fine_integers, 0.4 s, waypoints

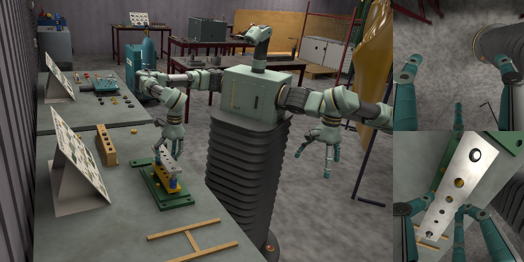R 489 -111 142, 0 -2 -100, -87 50 -1, 31, tips 0 -57 146, 4 4 146, -5 4 146. L 291 403 228, 0 0 -100, 0 -100 0, 142, tips 0 82 147, 71 -41 147, -71 -41 147. Base. Camera 1349 572 753, -76 -51 -41, -58 81 7
48940,-11091,14199,15697,-27144,248,3053,0,-5724,14625,428,420,14595,-502,423,14570,29052,40296,22812,31384,33,12,14210,0,8199,14658,7109,-4104,14653,-7109,-4104,14653,0,0,0

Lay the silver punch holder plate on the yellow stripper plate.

48978,-11012,11272,15727,-27196,377,3928,0,-1899,13859,-2817,-1609,11126,2738,-1549,11221,29022,40320,22813,31395,31,12,14210,0,8202,14656,7110,-4105,14652,-7109,-4104,14653,1,-2,1
